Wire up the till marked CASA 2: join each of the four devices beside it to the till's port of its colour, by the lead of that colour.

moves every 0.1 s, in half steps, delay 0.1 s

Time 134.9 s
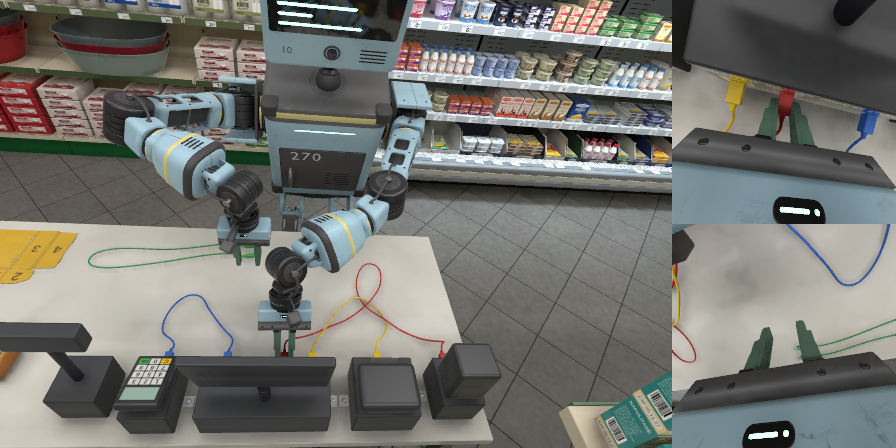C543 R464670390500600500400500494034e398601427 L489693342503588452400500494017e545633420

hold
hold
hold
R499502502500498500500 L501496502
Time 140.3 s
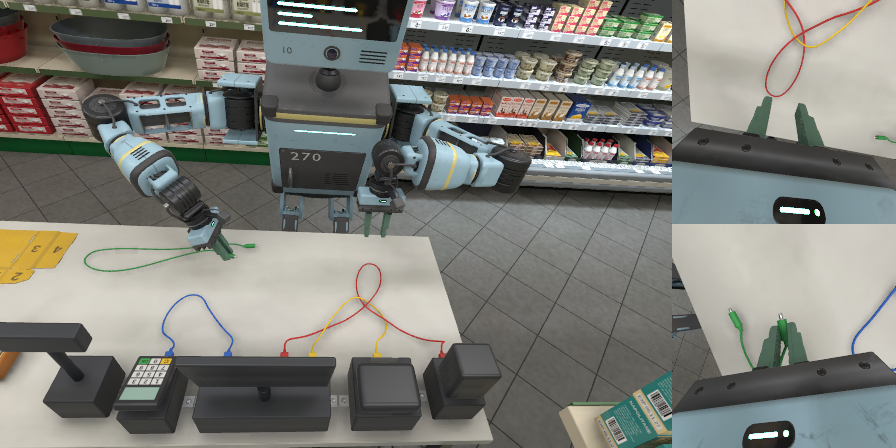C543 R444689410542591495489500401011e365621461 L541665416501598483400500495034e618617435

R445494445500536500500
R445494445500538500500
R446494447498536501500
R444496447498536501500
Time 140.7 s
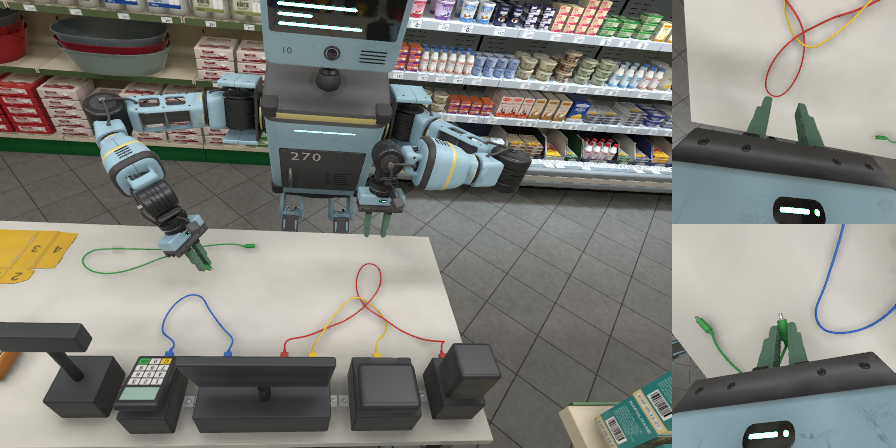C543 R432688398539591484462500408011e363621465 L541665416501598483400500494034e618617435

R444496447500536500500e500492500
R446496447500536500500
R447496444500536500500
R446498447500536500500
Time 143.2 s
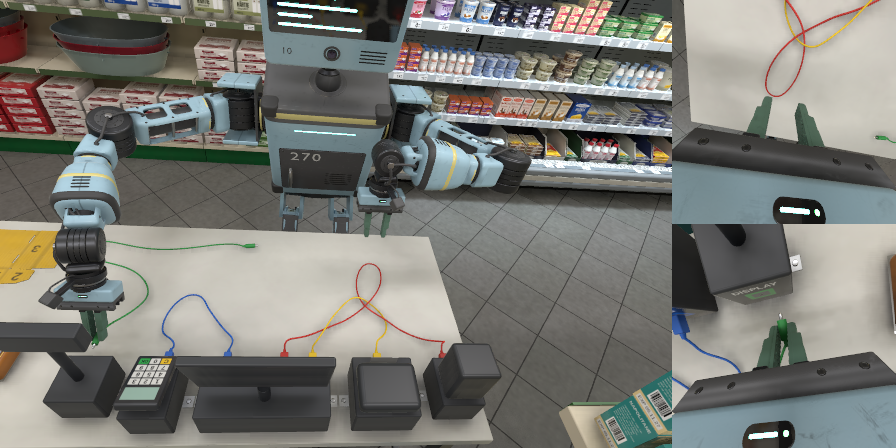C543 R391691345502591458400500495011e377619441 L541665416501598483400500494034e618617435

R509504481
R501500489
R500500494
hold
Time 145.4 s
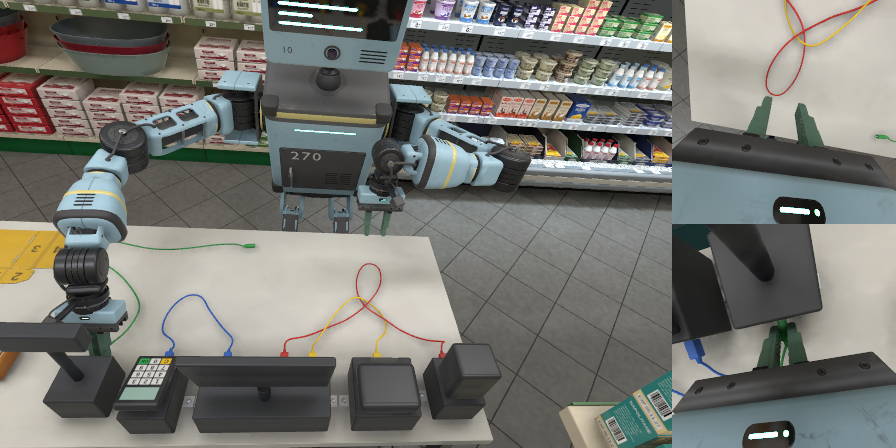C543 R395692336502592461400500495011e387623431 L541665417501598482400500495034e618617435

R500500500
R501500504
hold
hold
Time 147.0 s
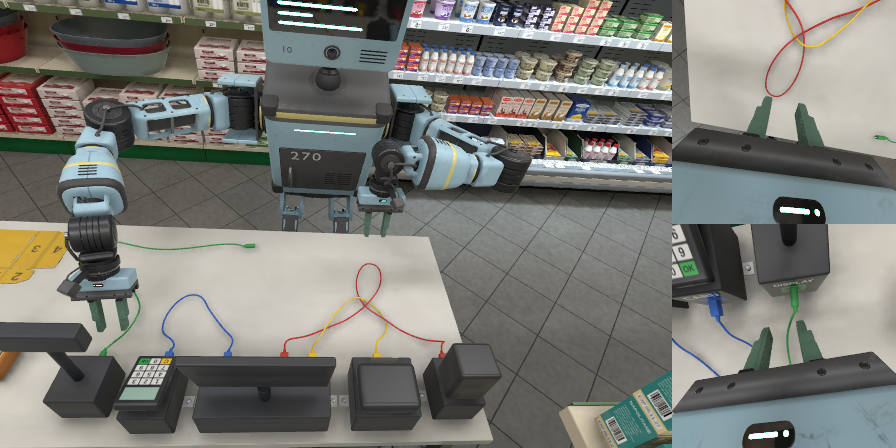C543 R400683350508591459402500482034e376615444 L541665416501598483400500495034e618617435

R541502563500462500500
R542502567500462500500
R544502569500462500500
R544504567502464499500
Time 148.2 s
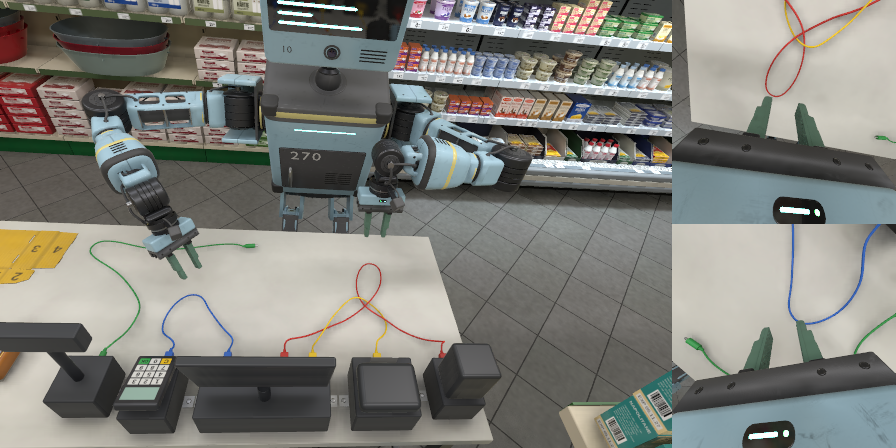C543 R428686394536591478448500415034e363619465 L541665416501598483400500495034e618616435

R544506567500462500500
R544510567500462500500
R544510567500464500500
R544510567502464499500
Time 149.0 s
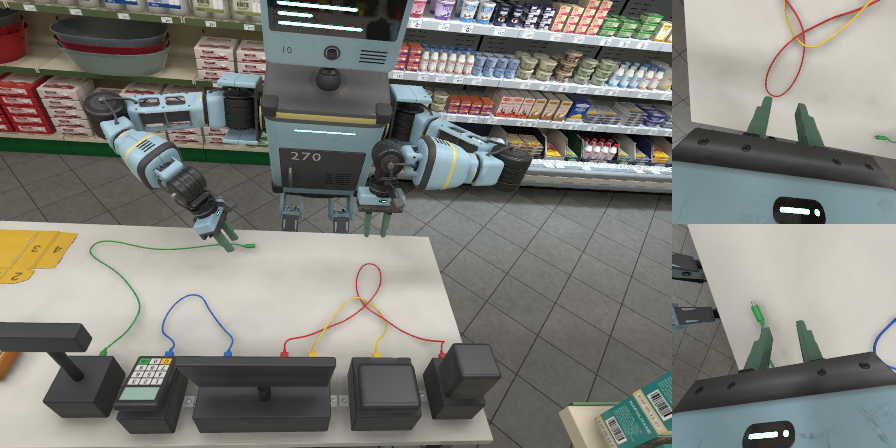C543 R448689424542591500501500400034e362622466 L541665416501598483400500495034e618616435

R529506546500474500500
R518504528502484499500
R508502512
hold
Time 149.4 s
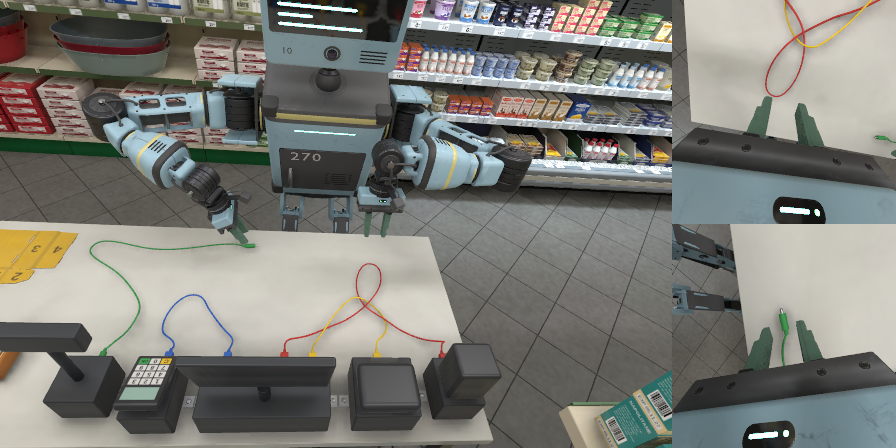C543 R453690432541591507517500401034e364621462 L541665416501598483400500494034e618616435

hold
hold
R509522502500498500500
R514542504
R512548505500498500500
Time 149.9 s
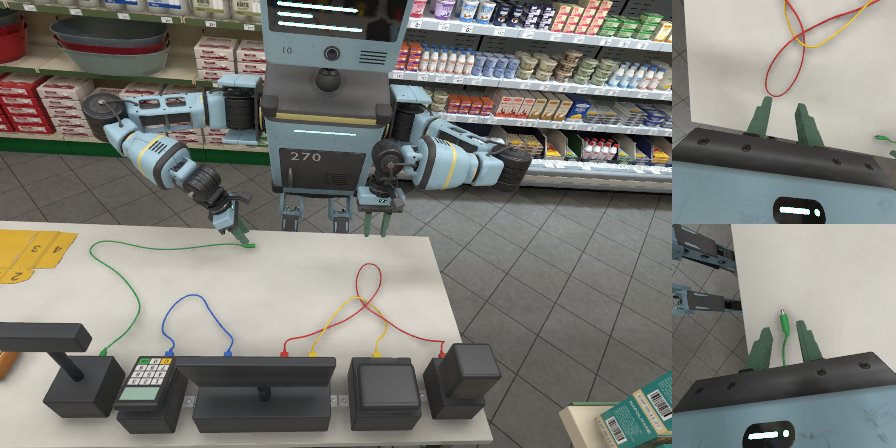C543 R454692432541591508518500402034e365621461 L541665416501598483400500495034e618616435

R507540502
R504524501
R502512501
hold
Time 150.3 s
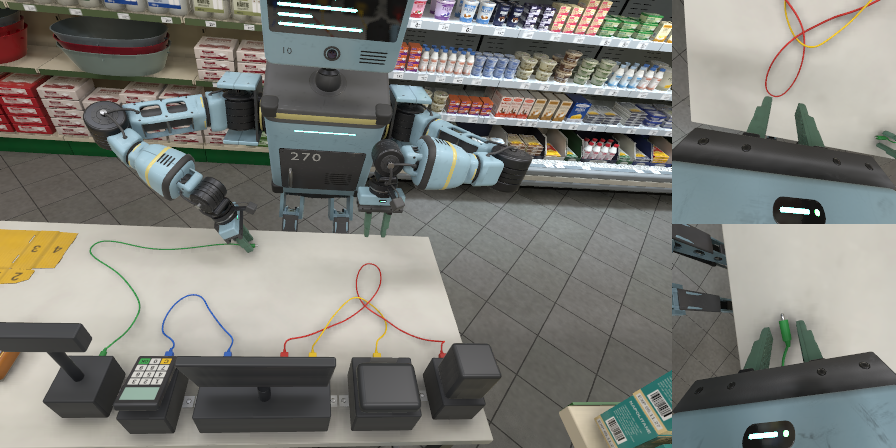C543 R456700433541591508518500402034e366624457 L541665416501598483400500495034e618616435

hold
R500502500500500500466
hold
hold
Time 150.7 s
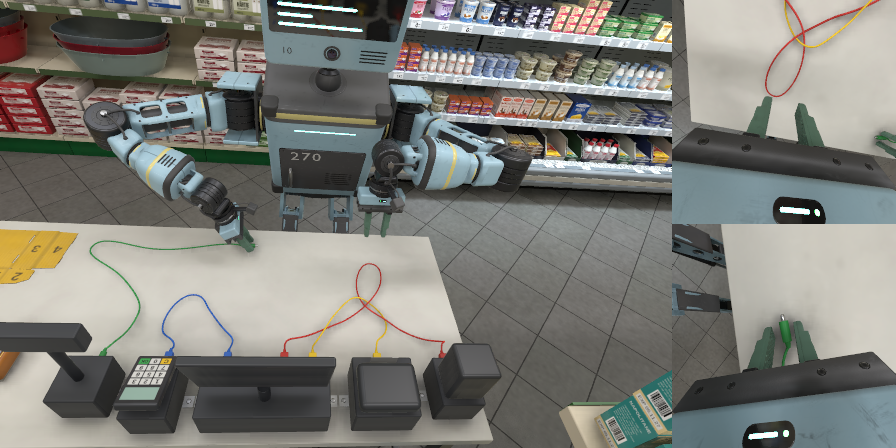C543 R456701433541591508519500402021e366624457 L541665416501598483400500495034e618616435

hold
hold
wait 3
R500474492
R501448483500504500500
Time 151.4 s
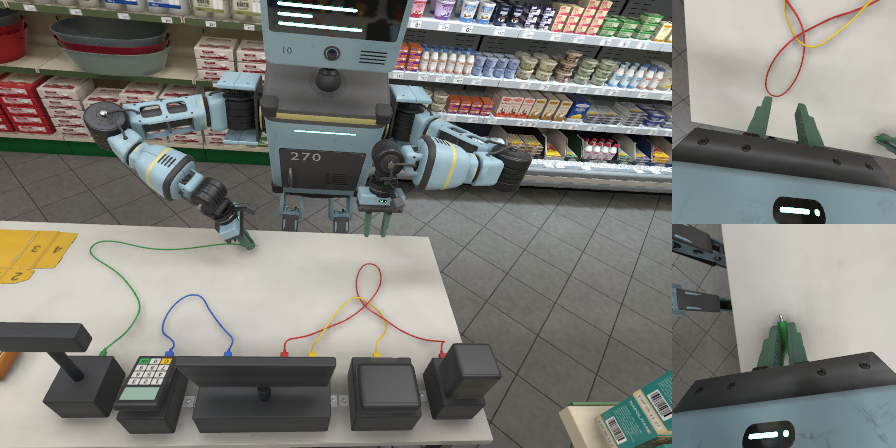C543 R456701433541591508518500402011e366624457 L541665416501598483400500495034e618616435

R503448468500518500500
R507462450500534500500
R509474427499550498500e510482483
R508484410499558498500
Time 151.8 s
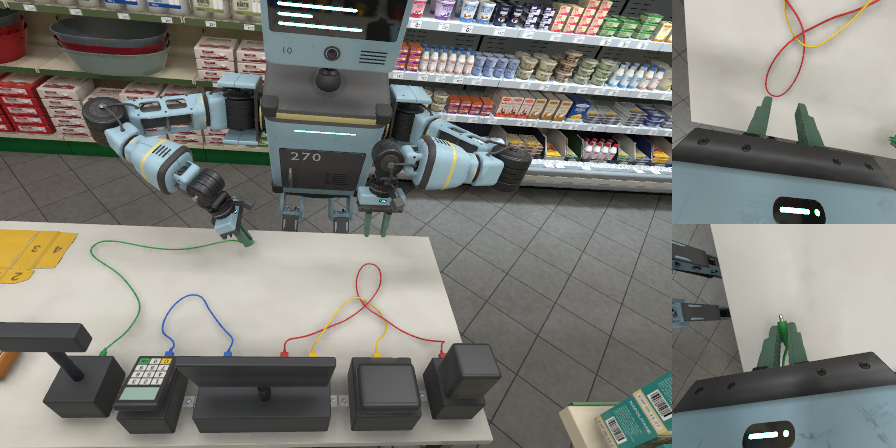C543 R456691426542591502505500400011e366621457 L541665416501598483400500494034e618616435

R508488402498562501500
R510490402498562501500
R510490402500562500500
R509492400500562500500e539488447
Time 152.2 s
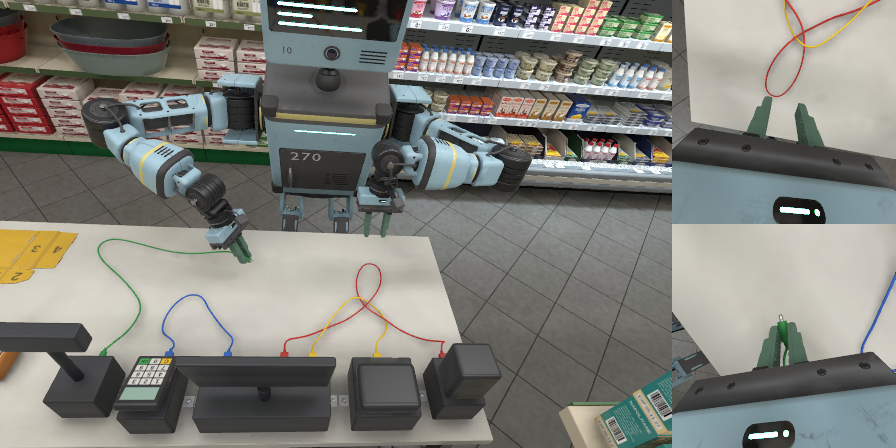C543 R458688406539591484461500408011e371618449 L541665416501598483400500495034e618616435

R509494400498562501500e545486446
R509494400498562499500e548490447
R509494400499564498500e555492445
R508496402500562500500
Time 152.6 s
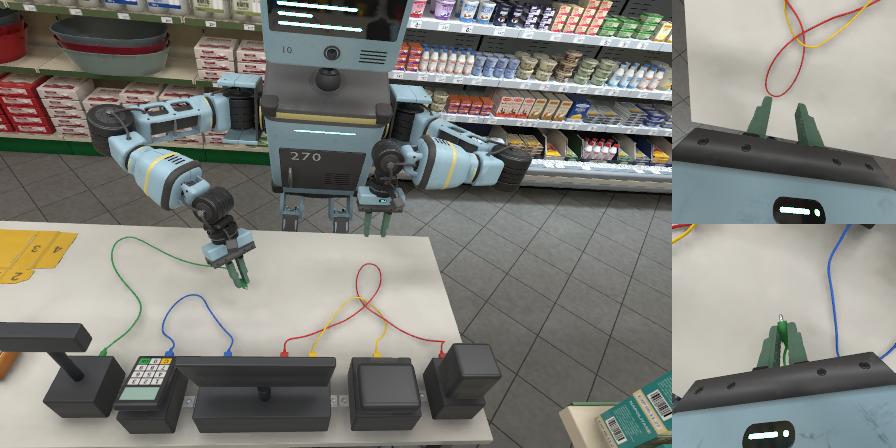C543 R460687384527591468424500435011e381616438 L541665416501598482400500494034e618616435

R508496402498562501500
R510500408500560500500
R509498423500550500500
R507498442500538500500e552498469
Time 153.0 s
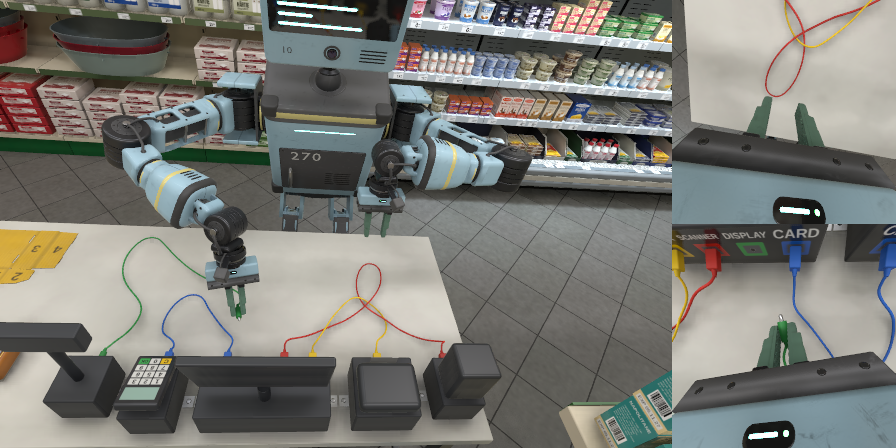C543 R462686363510591459403500476011e395616426 L541665416501598483400500494034e618616435

R501500466498522501500e531496483
R499498488498508501500
hold
hold
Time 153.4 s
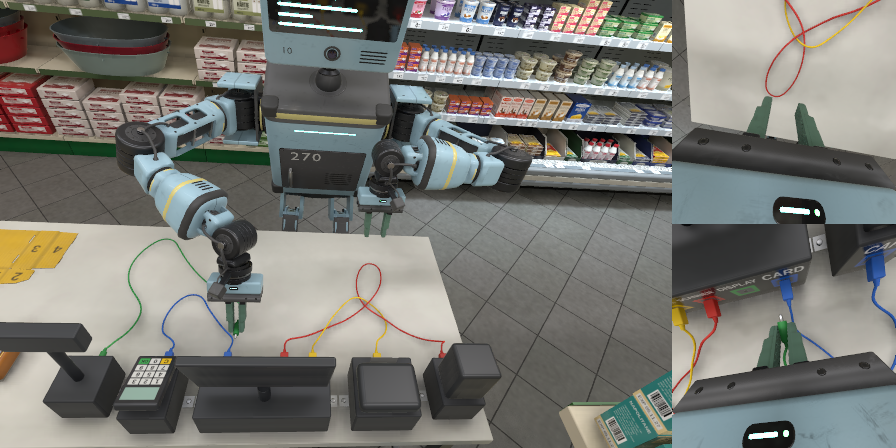C543 R463686354502591458400500495011e402616422 L541665416501598483400500495034e618616435

R500502500
hold
R506502498
R528514490502502499500
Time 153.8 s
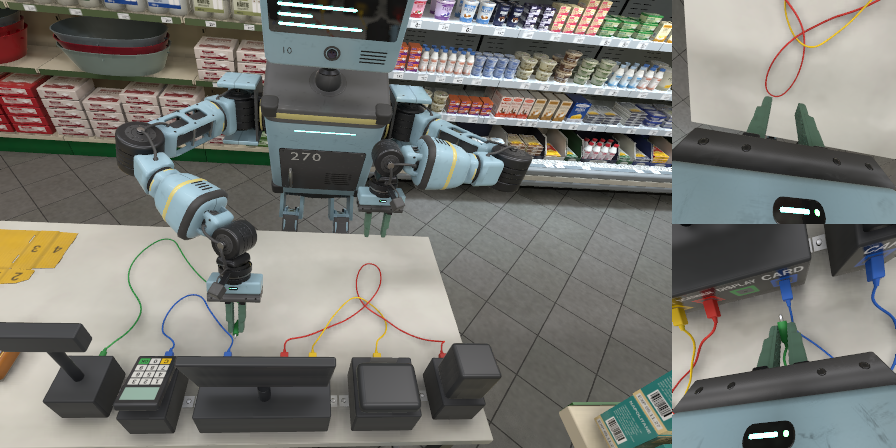C543 R463686354502591458400500494011e402616422 L541665416501598483400500495034e618616435

R552526477
R560528469502500499500
R550522465502500499500
R529514471
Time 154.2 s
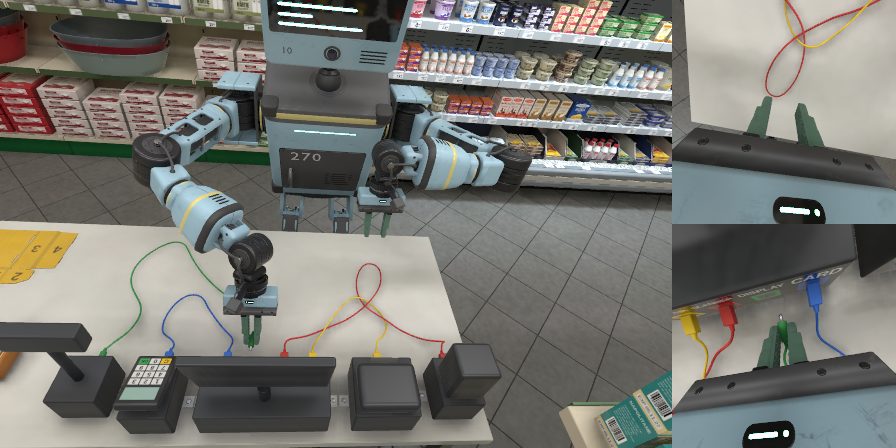C543 R474691349502591459400500495011e412619417 L541665416501598483400500494034e618616435

R509506481
R501498487
R500498494
hold
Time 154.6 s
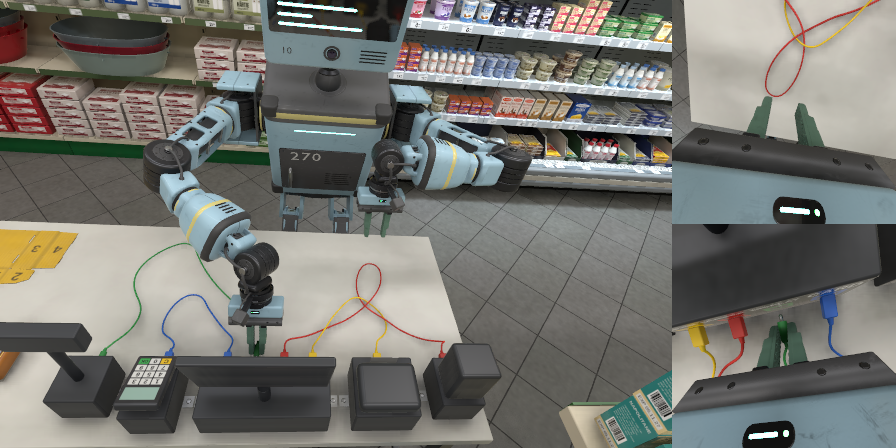C543 R476692345502591459400500495011e418622415 L541665416501598483400500495034e618616435

hold
R499498496
R500496492
R501498489
R501500487e512496497
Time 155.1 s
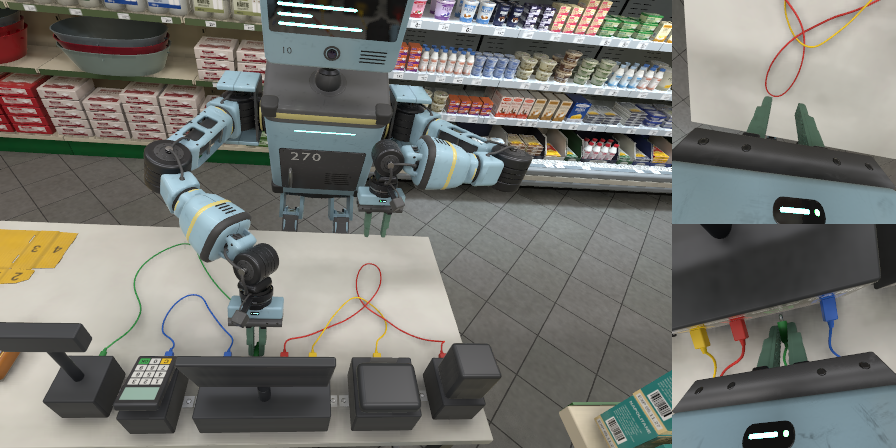C543 R476692344502591459400500495011e418622415 L541665416501598483400500495034e618616435

R500500485
R500498484
R500498484
hold
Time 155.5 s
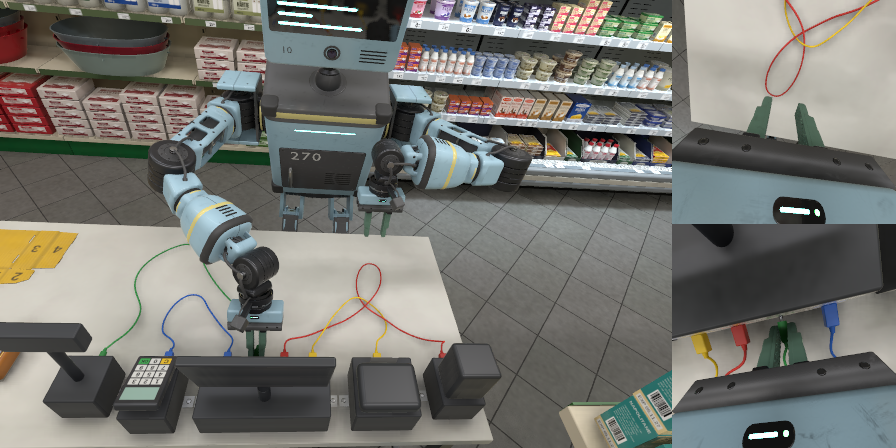C543 R476692342502592461400500495011e420622414 L541665417501598482400500495034e618616435

hold
hold
R500498479
R500500471
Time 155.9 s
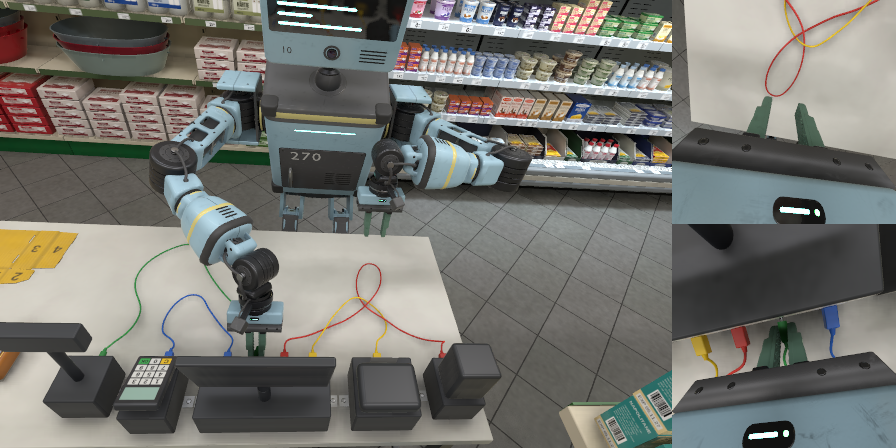C543 R476692341502592461400500495011e421622414 L541665417501598482400500495034e618616435

R501500473
hold
hold
R500500492
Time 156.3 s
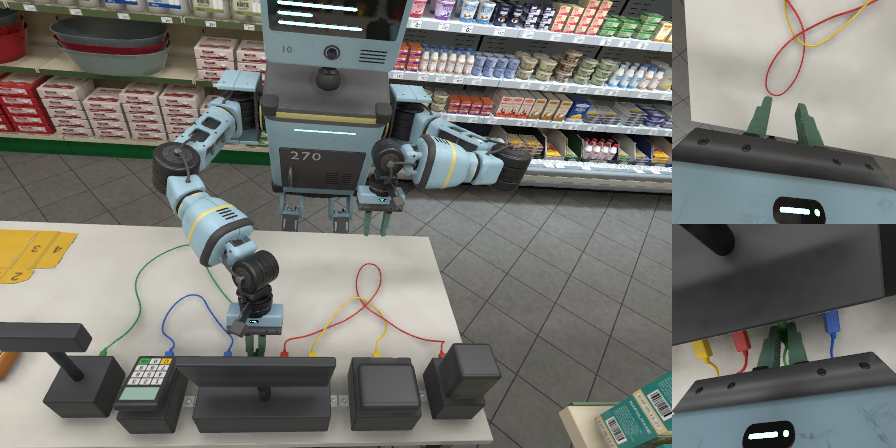C543 R476692340502592461400500495011e422623414 L541665417501598482400500495034e618616435

R501500502
R499500504
hold
hold
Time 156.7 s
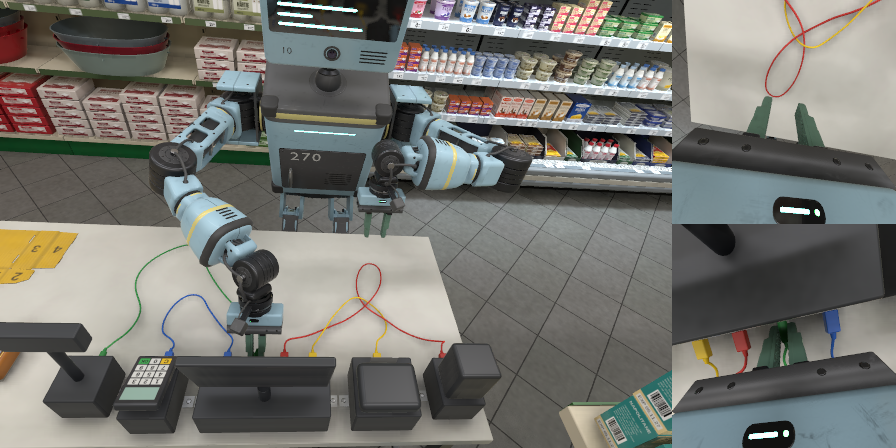C543 R476692340502591459400500495011e421622414 L541665416501598483400500494034e618616435

R501500504500500500523
hold
hold
hold
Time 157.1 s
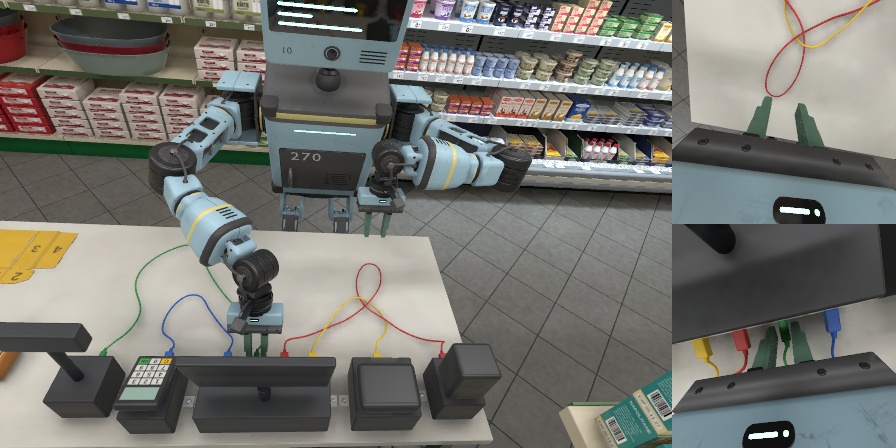C543 R476692341502591459400500495027e420622414 L541665416501598483400500494034e618616435

R499496502
R499474513
R499452527
R498440546e466452514
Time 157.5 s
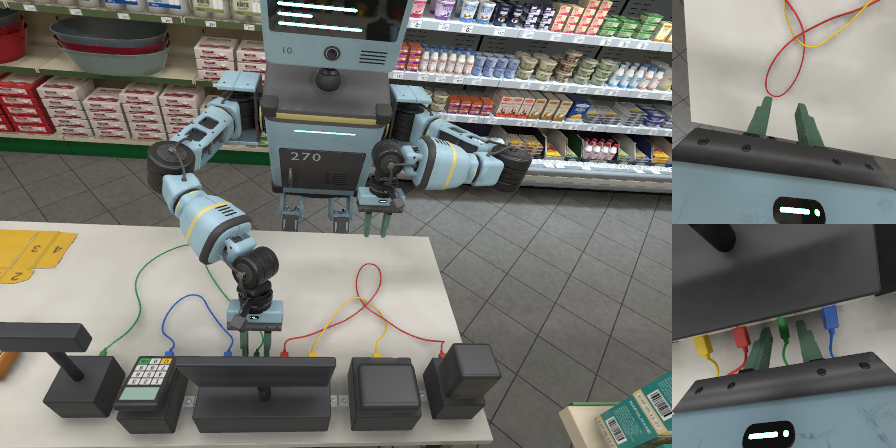C543 R476690342502591459400500495034e419621415 L541665416501598483400500495034e618616435

R496440561
R495442572
R495452580
R494458576
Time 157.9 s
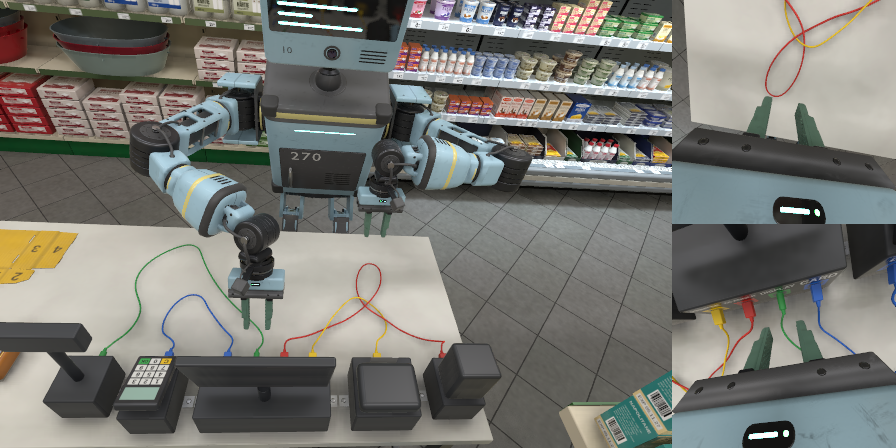C543 R475677354502591459400500495034e411611418 L541665416501598483400500495034e618616435

R495466564
R498478538e488482510
R500492515e497484505
Re501494502
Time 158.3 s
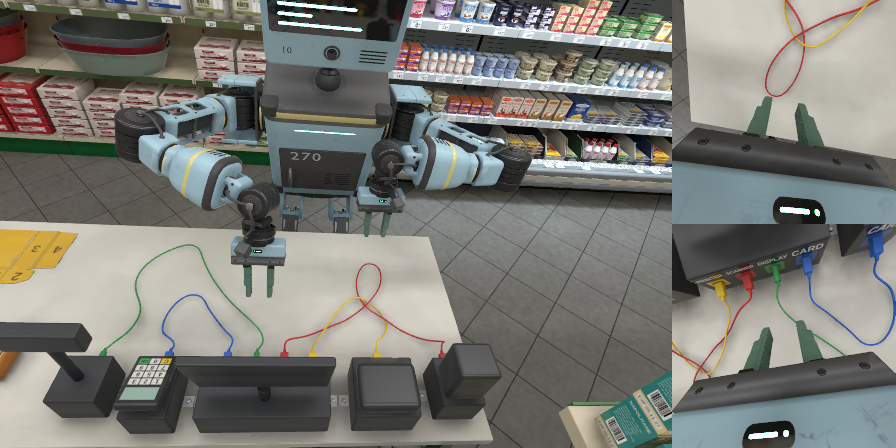C543 R474670368502591459400500495034e404606422 L541665416501598483400500495034e618616435

hold
hold
hold
hold
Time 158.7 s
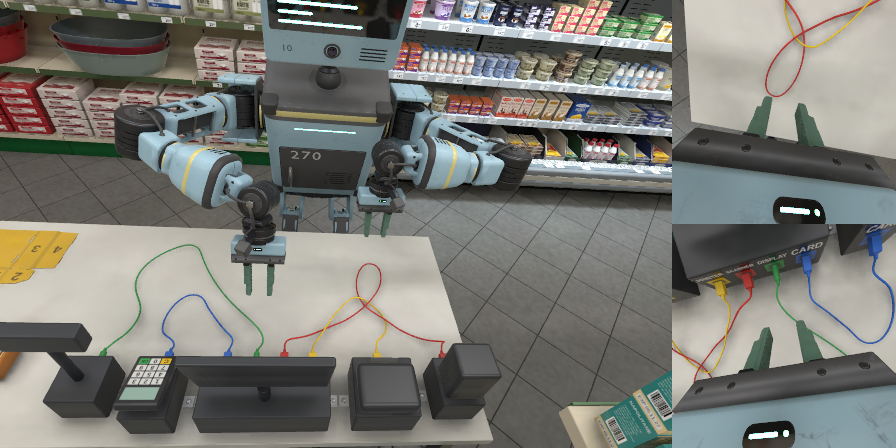C543 R474670368502591459400500495034e404606422 L541665416501598483400500495034e618616435

hold
hold
hold
hold
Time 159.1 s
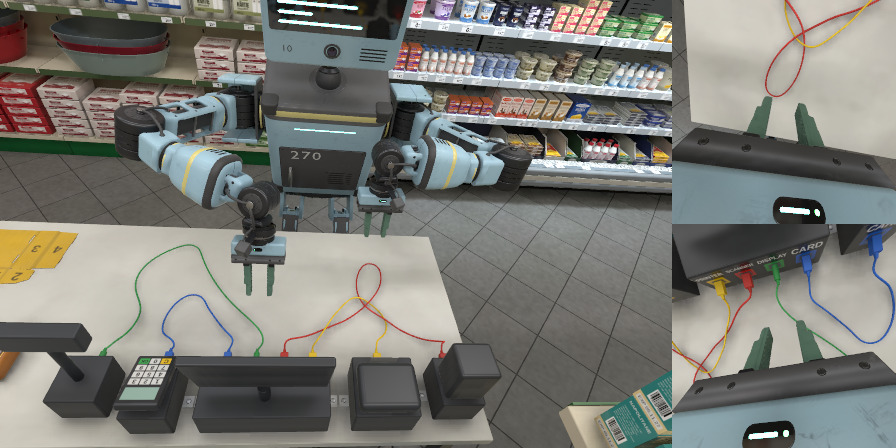C543 R474670368502591459400500495034e404606422 L541665416501598483400500495034e618616435

hold
hold
hold
hold
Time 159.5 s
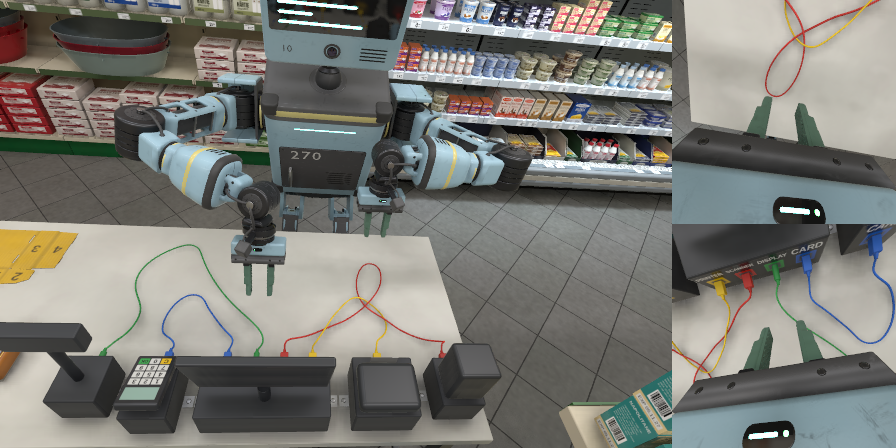C543 R474670368502591459400500495034e404606422 L541665416501598483400500495034e618616435

done
